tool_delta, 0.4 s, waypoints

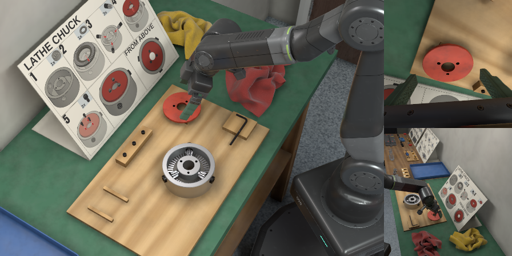R -26 1082 907, -40 92 0, 1 0 -100, 110. Camera 1147, -1 80 60, 100 1 0

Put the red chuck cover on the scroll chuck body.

R500501529
